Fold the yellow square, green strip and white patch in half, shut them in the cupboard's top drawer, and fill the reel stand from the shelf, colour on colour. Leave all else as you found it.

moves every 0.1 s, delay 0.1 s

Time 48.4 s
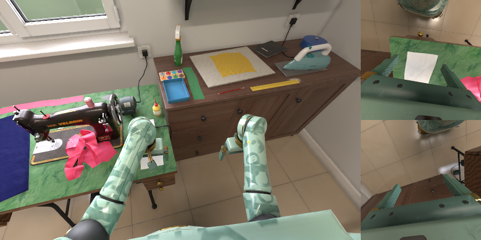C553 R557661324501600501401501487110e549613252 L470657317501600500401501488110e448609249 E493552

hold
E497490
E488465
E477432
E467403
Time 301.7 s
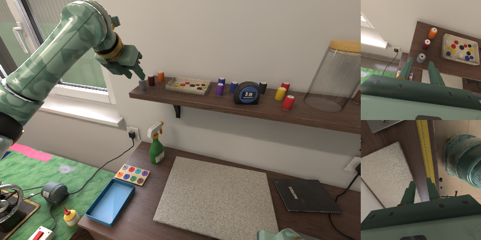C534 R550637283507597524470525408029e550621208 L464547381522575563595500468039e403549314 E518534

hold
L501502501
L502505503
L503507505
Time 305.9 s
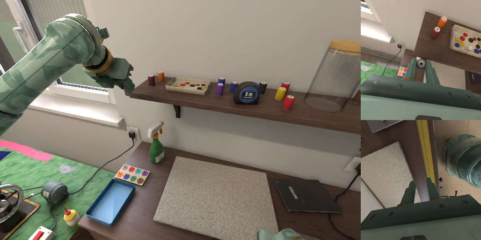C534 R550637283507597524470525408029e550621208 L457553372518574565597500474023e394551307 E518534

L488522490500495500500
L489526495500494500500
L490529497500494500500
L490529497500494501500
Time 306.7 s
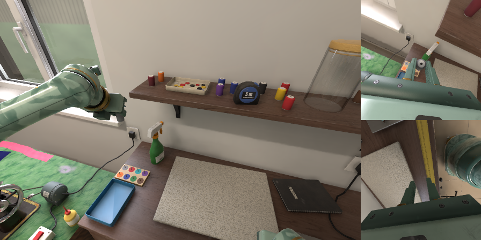C534 R550637283507597524470525408029e550621208 L447576367506574567600500491023e383556297 E518534

L490529497500494500500
L490529497500494500500
L490529498500494500500
L491529499500494500500
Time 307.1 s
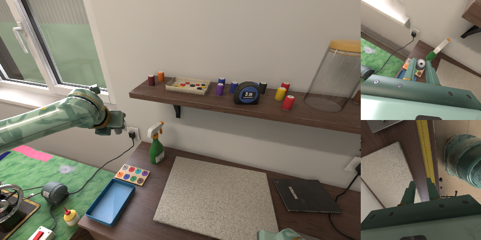C534 R550637283507597524470525408029e550621208 L443589366500574567600499500023e381558293 E518534

L492529500500494500500
L493529503500494500500
L495530505500495500500
L495530505500495501500
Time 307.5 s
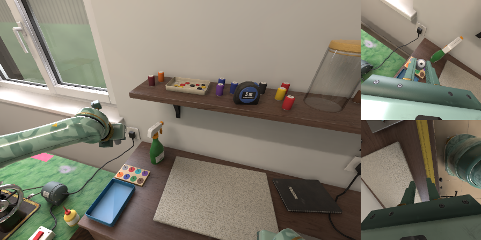C534 R550637283507597524470525408029e550621208 L439603367494574567600499509023e381562292 E518534

L496529506500495501500
L496529506500495500500
L496530506500495500500
L495529506500496500500
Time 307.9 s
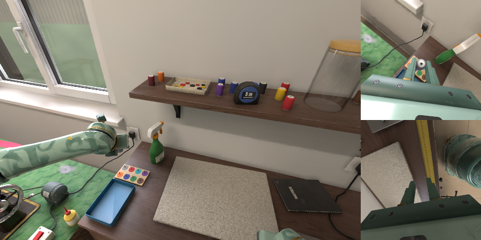C534 R550637283507597524470525408029e550621208 L437616370489574566599500517023e384568292 E518534

L495530505500496500500
L495530505501495500500
L496529506501495500500
L496529506500495500500
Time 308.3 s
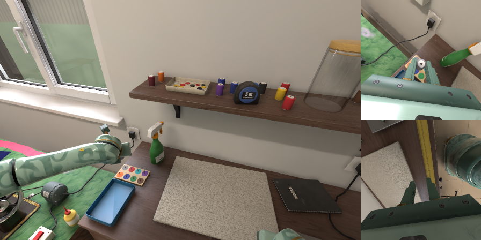C534 R550637283507597524470525408029e550621208 L435629373484574565597500524023e387574293 E518534

L496529505500495500500
L496526505500496500500
L496522504500496500500
L498516503
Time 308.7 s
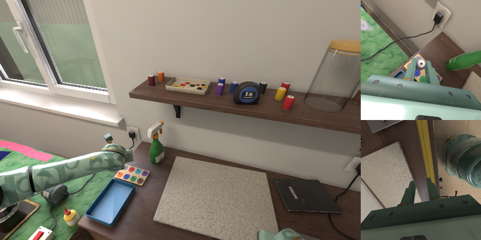C534 R550637283507597524470525408029e550621208 L434641375480575563595500531023e392580294 E518534

L499509501501499500500
L499503500
L500501500500499500500
L500499500
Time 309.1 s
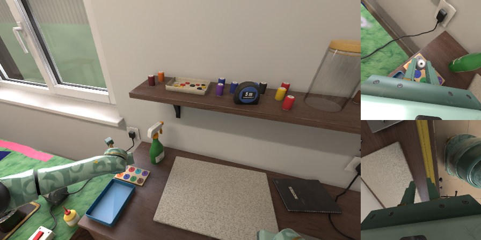C534 R550637283507597524470525408029e550621208 L433645376479574564595499533023e394583294 E518534

hold
L500499500
L499500502
L498500505
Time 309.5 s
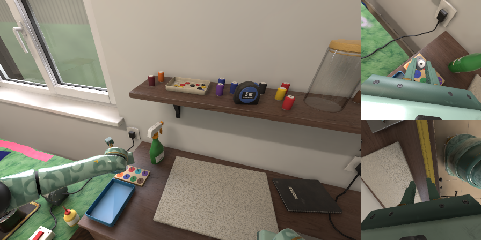C534 R550637283507597524470525408029e550621208 L433645376478574563594500533023e394583294 E518534

L497500509
L497500511
L497500511
L496500511
